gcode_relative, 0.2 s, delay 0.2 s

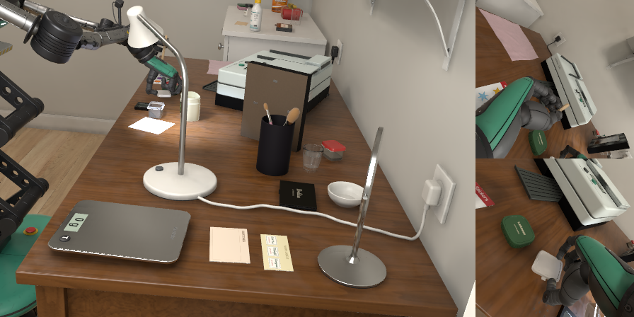R 510 195 16, 0 1 -100, 97 25 1, 24, tips 16 20 107, 17 73 108, 6 45 64, -10 42 58, -22 41 52. L 476 379 142, 71 -70 -3, -68 -71 19, 0, tips 15 -42 124, 23 -53 125, 7 -54 124, -11 -43 56, -22 -42 51. Base. Camera 737 -1382 529, 1 91 -41, 100 3 9

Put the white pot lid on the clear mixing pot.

T1 G91 G1 X0.0 Y0.1 Z19.3 A0.0 B0.0 C0.0 S9.0
